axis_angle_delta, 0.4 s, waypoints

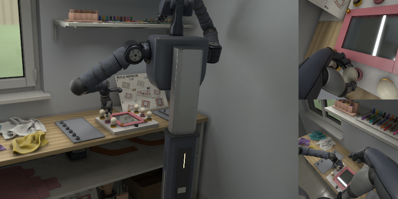R 287 -28 1459, -33 38 -87, 76 65 0, 96, tips 15 -12 123, 21 106 124, 4 106 125, -13 107 122, -28 104 102. L 415 291 843, -22 11 -97, -88 41 24, 30, tips 15 -24 124, 24 -69 125, 6 -70 125, -10 -40 63, -21 -39 57. Base. Camera -1413 619 1503, 91 -30 -28, -30 -95 5

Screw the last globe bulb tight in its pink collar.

right position: 0.1 0.0 0.0; thumb: 0.0 0.0 0.0
left position: 0.0 -0.1 0.0; rotation: -0.01 0.00 -1.00 49.7; gripper: 1.6; thumb: 0.1 -1.4 -0.3; index: -0.1 0.7 -0.2; middle: 0.0 0.6 -0.2; ring: 0.0 0.0 -0.5; little: 0.1 -0.1 -0.3
base: 0.0 0.0 0.0
